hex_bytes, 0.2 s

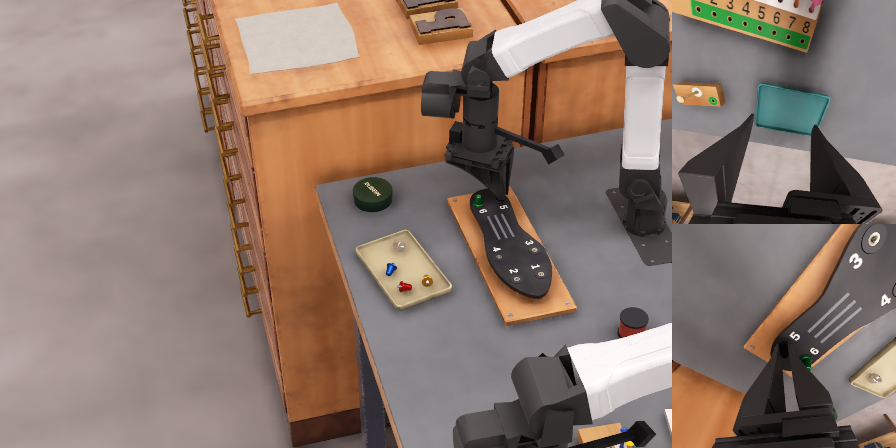R 210 1215 1459, 0 100 -1, -43 -1 -90, 12. L 207 1160 780, -1 100 4, 20 4 -98, 75. Camera 2048, -4 66 75, 100 6 0

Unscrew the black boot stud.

7FD7F17FF80D80129EFA7800800800800800800000
